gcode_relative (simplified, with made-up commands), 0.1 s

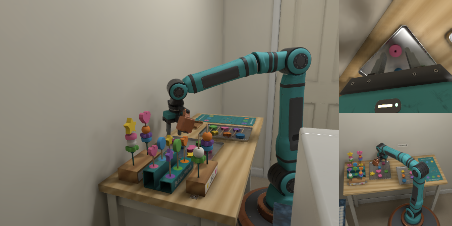R 609 160 51, 12 -13 -98, -71 -71 1, 51. Camera 354 1215 413, 24 -94 -23, -97 -24 -4

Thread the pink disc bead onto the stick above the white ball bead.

G91 G1 X-0.3 Y0.3 Z-3.1
